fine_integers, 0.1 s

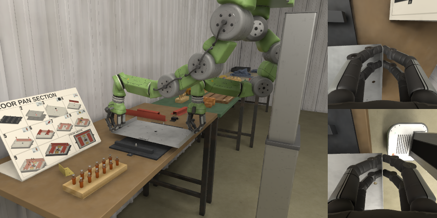R 292 -88 908, 0 0 -100, -100 -2 0, 0, tips 18 -5 145, 18 5 146, -18 5 146, -18 -6 145. L 668 106 910, 21 0 -98, 98 1 21, 0, tips 18 4 146, 18 -6 145, -18 -6 145, -18 4 146. Base. Camera -121 1062 1352, 45 -85 -27, -88 -47 2
29151,-8820,90767,22408,-22009,40,0,1844,-523,14542,1842,517,14618,-1842,496,14586,-1842,-559,14538,66802,10587,90978,20998,21199,2211,0,1849,423,14584,1842,-633,14529,-1842,-622,14512,-1842,448,14554,0,0,0

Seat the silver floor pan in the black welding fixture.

29030,-8797,92523,22406,-22027,29,0,1843,2368,12464,1842,-3848,11036,-1842,-3760,11106,-1842,3462,11318,66639,10527,92889,20982,21215,2219,0,1847,-2573,12386,1842,3452,11300,-1842,3407,11296,-1842,-3634,11169,7,14,-6
